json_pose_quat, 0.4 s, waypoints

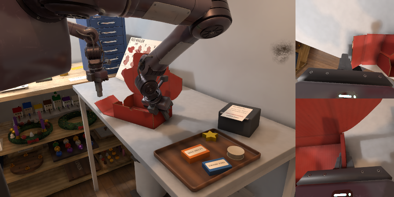R 532 -107 22, 55 -1 -83, -1 -100 0, 9. L 516 260 61, 0 -3 -100, -7 -100 3, 0. Base. Camera -201 -569 441, 75 56 -36, 58 -81 -5
{"right": {"position": [0.532, -0.107, 0.022], "rotation": [0.003, 0.957, -0.005, 0.290], "gripper": 0.009}, "left": {"position": [0.516, 0.260, 0.061], "rotation": [0.014, 0.999, -0.034, 0.000], "gripper": 0.000}, "base": [0.000, 0.000, 0.000]}

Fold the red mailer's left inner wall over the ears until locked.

{"right": {"position": [0.532, -0.104, 0.011], "rotation": [0.000, 0.956, -0.005, 0.292], "gripper": 0.008}, "left": {"position": [0.520, 0.266, 0.021], "rotation": [0.018, 1.000, -0.008, 0.002]}}
